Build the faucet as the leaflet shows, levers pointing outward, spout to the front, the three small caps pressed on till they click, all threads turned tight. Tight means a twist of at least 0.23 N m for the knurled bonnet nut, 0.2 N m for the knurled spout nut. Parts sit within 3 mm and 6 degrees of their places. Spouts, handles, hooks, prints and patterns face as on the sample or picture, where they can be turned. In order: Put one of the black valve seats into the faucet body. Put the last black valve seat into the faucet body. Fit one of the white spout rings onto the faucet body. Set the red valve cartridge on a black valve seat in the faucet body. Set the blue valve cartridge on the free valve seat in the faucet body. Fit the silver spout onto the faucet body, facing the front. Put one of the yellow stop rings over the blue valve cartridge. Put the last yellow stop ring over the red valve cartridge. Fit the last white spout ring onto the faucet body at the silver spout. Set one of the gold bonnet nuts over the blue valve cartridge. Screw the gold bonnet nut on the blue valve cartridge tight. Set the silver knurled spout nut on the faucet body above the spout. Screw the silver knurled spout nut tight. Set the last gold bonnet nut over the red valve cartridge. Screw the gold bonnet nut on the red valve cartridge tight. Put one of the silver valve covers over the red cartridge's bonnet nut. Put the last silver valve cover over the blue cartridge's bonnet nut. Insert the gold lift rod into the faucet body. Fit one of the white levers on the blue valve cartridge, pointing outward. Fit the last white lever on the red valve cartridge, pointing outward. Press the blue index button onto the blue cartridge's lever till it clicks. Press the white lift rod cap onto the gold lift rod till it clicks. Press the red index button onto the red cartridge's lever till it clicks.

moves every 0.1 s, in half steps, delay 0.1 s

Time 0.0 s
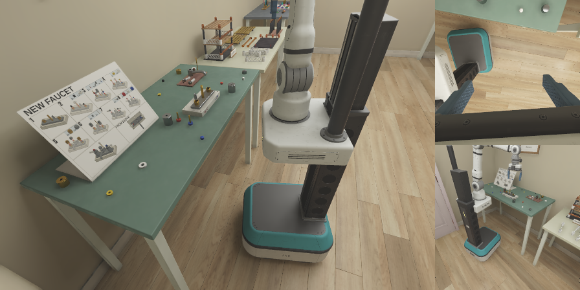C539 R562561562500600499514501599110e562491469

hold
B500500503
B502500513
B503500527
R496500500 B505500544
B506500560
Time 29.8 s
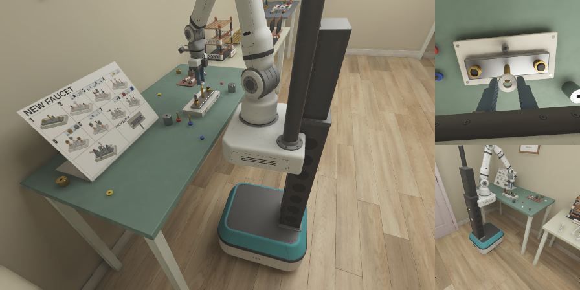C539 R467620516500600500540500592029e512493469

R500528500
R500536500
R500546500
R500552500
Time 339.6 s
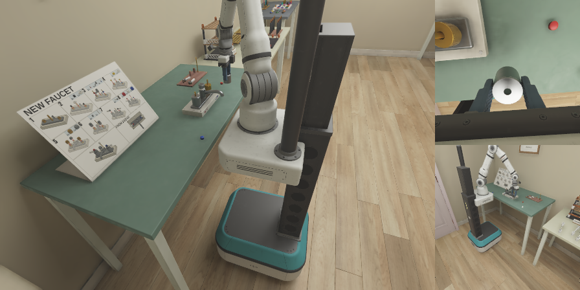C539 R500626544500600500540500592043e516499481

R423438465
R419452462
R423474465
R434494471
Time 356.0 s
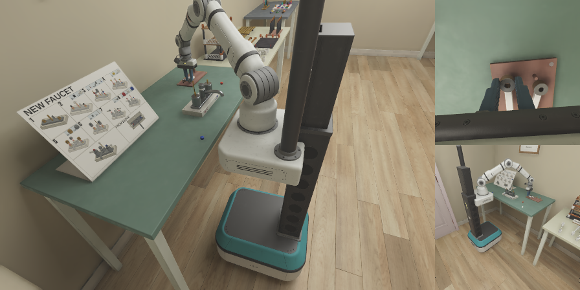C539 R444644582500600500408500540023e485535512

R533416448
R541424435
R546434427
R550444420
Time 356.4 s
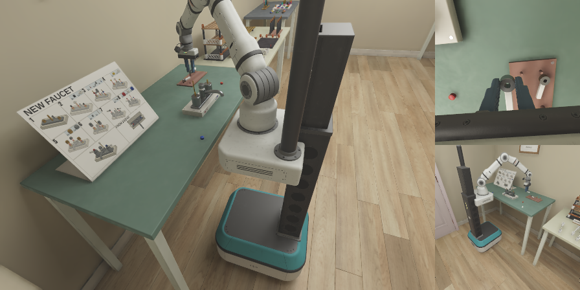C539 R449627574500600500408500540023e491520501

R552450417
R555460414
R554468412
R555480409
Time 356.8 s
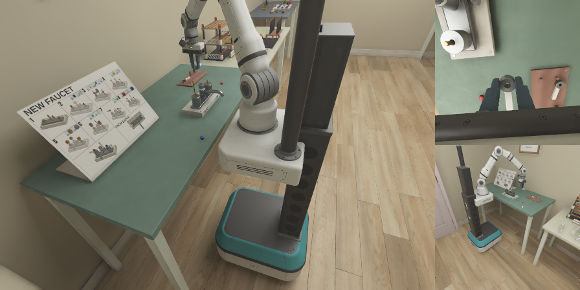C539 R461615555500600501408500540023e500505486

R556492411
R550514420
R539532436
R523540463
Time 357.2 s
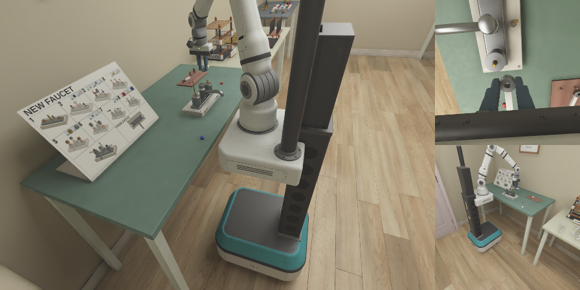C539 R472613537500600500408500540023e508497472

R509534485500498500500
R501520497
hold
R500500500
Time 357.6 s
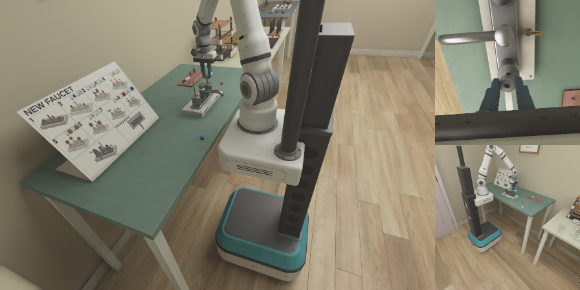C539 R475620532500600500408500539023e509497472

hold
hold
R501502502
R499506503
R499514503
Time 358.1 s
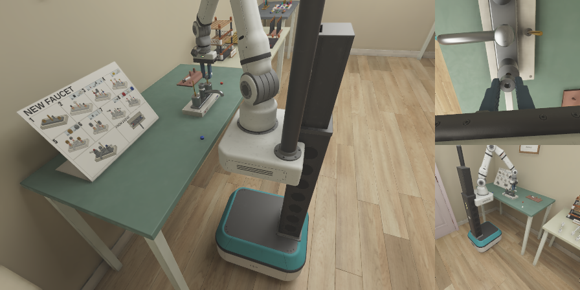C539 R475620532500600500408500539023e508497472

R498520501
R500526500
R502534499
R502540499
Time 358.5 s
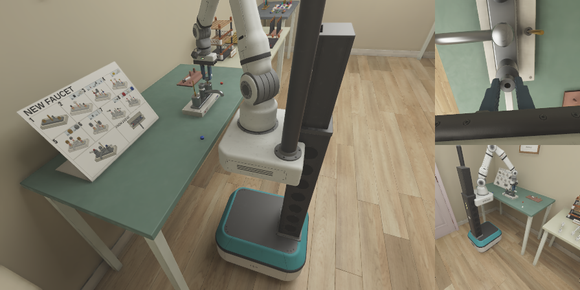C539 R475623533499600501408499539023e507498474

R501540497
R501534497
hold
hold
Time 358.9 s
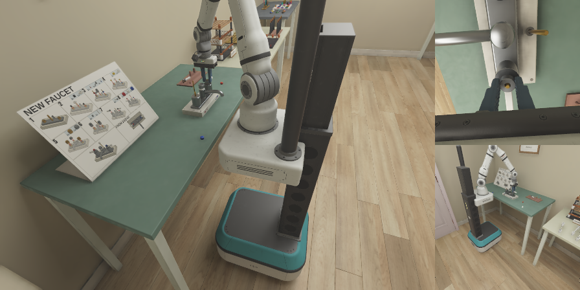C539 R475626533499600501408499539023e506499476

hold
R501526497
R501534497
hold
hold
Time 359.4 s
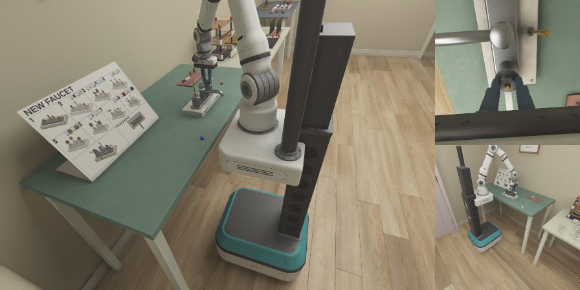C539 R475627533499600501408499539023e506499477

R501514497
R501502497497500499512
R501500497
hold
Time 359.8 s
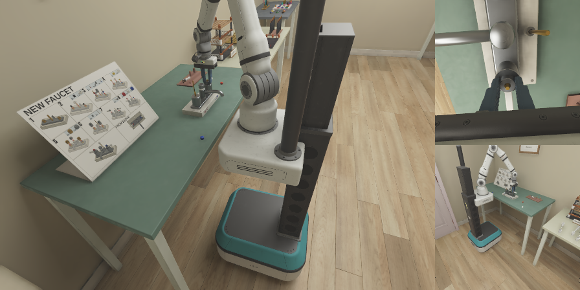C539 R475627533500600501408500539023e506499476

hold
R500498500
hold
hold
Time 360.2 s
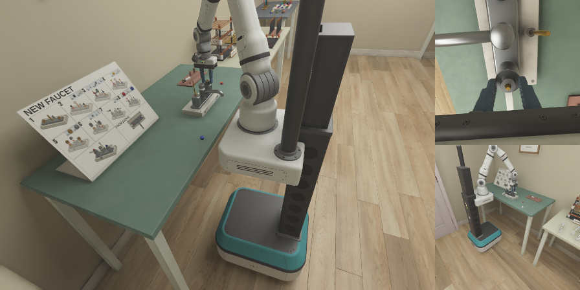C539 R475627533500600500408500539035e506499476

hold
R501484502
R498468505
R486450522500502500500
R471446542500504500500
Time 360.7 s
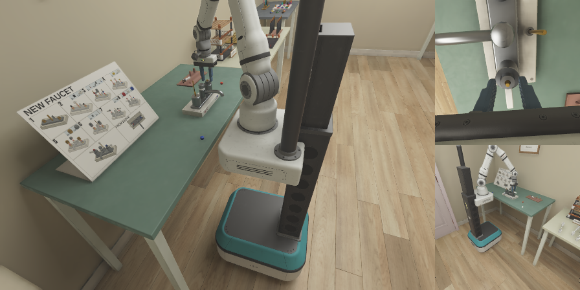C539 R475624533500600500408500539035e507498475

R455454564500506500500
R446470579500508500505
R441486588500510500500
R440496591500510500508
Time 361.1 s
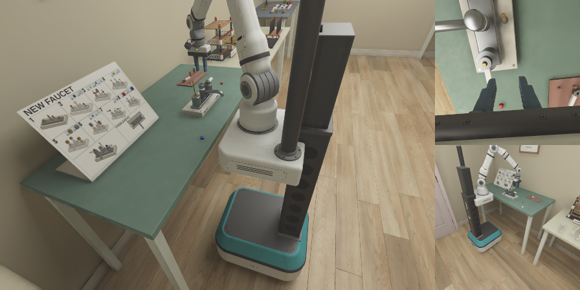C539 R468615542500600500409500542035e504501479

R440506591500510500500
R439514589501512502503
R439522589501512502500
R440528586500512500500
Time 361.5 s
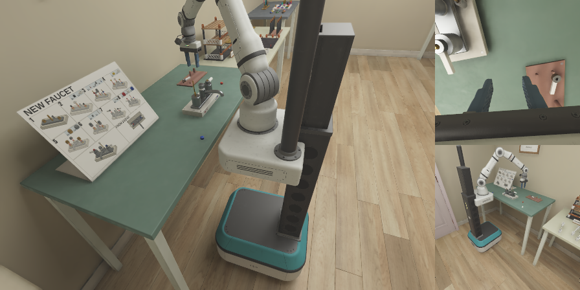C539 R455614561500600499413501549046e495511492

R444536585500510500500
R445544582503510501500
R449554576503510501500
R452564568501508502500
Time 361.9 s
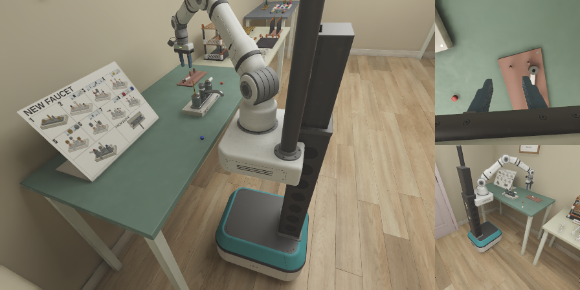C539 R442622581500600499417501556046e486528506

R463574554501506502500
R475574538
R487558519502502499500
R493540510
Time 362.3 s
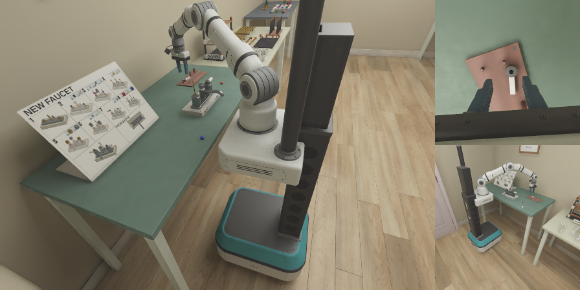C539 R434637592500600499420500560046e480546517

R499520503
R502506499501500502500
hold
R500498500
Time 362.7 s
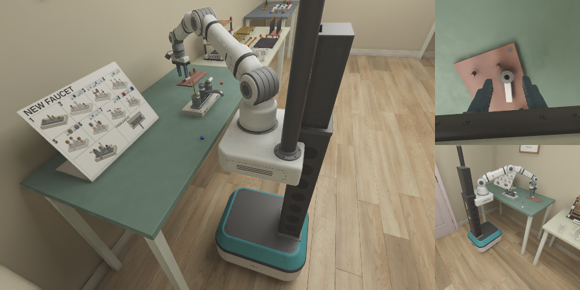C539 R433642593500600500420500560046e479550518

hold
hold
R500514500500500500491
R500528500
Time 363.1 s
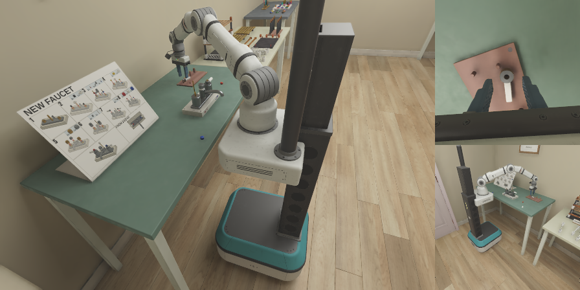C539 R433642593500600500420500560046e479550518

R500534500
R500528500500500500474
R502516499
R500506500
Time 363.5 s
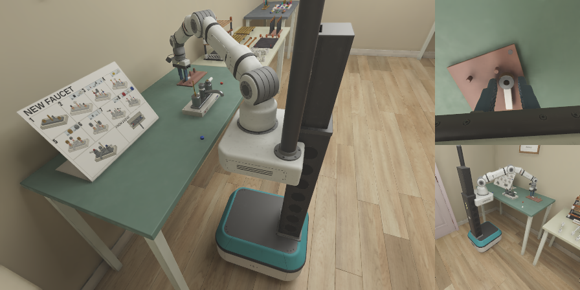C539 R433648593500600500420500560028e478553519

hold
R500502500
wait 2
R500484500
R501464497500504500500
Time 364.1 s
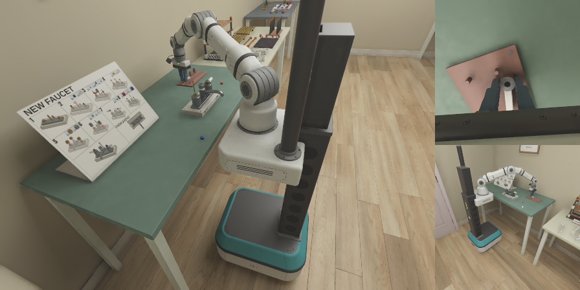C539 R433648593500600500420500560023e478553519

R506434484500516500500
R512418464500532500500
R517414440500552500500
R523426419500568500500
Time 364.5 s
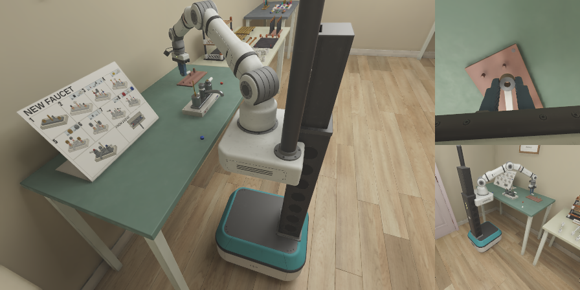C539 R435635589500600500431500572023e480544515

R527442413498578501500
R527452413498582501500
R524462417498584501500
R523468419498582501500
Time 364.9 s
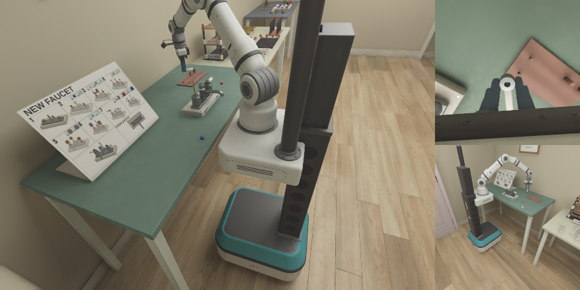C539 R440623571499600501479499598023e486524502

R522474422497582499500
R522478422497582499500
R520480423498584501500
R522480422498584501500
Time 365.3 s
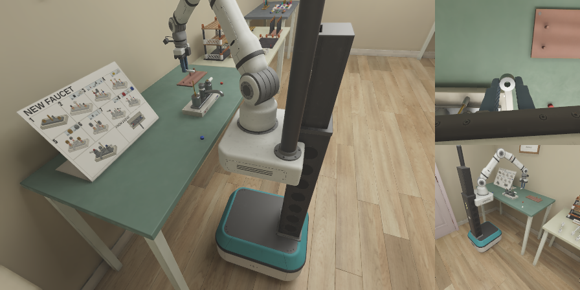C539 R444618555500600500537500593023e490512491

R524482423498582501500
R524486421500582500500
R523488419500582500500
R524488417498584501500
